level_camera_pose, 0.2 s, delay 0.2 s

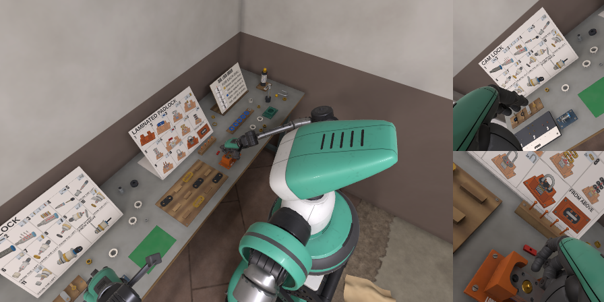R 17 1100 876, -2 100 2, -83 -2 56, 26, tips 17 18 107, 16 75 108, 6 44 72, -10 41 62, -22 39 56. L -275 746 157, 0 100 0, 82 0 -57, 96, tips 15 12 123, 21 -106 124, 4 -106 125, -13 -107 122, -28 -104 102. Base. Camera 1127, 0 77 64, 100 0 0
R504775469498600502417498556026t500500500i500500500m500500500r500500500l500500500 L431686289500600500582500443096t500500500i500500500m500500500r500500500l500500500 B500500500

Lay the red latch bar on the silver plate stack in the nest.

R503769469498600502418498557020t500506500i500494500m500500502r500500503l500500504
